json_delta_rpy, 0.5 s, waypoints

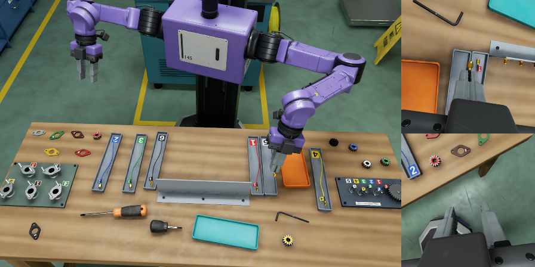R 419 -330 153, 37 0 -93, 0 -100 0, 38. L 531 377 102, 38 -7 -92, 26 -95 17, 3. Base. Camera 1128 357 950, -59 -22 -78, -34 94 0

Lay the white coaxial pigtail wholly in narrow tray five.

{"right": {"position": {"x": 0.2, "y": -0.1, "z": 0.0}, "rotation": {"roll": -0.1, "pitch": -0.1, "yaw": -0.1}}, "left": {"position": {"x": -2.3, "y": -0.2, "z": -58.4}, "rotation": {"roll": -0.1, "pitch": 0.1, "yaw": 2.8}, "grip": 0.00}}
